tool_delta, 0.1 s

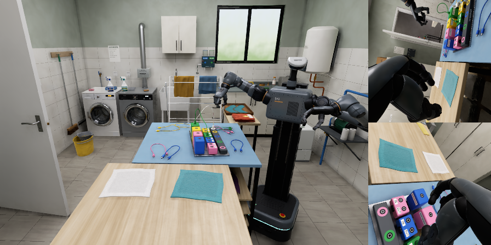R 263 418 1484, 3 100 4, -77 5 -63, 25, tips 17 18 108, 27 75 109, 6 44 74, -13 40 66. L 688 415 1100, -53 75 -39, 79 26 -56, 37, tips 17 -20 124, 26 -73 125, 6 -73 125, -15 -73 121. Base. Camera 736, 0 34 94, 100 0 0

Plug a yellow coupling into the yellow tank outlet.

R447498504500494510497t500502499i500496499m500500501r500500500 L500500500500500500499t500500500i500500500m500499500r500500501 B500500500
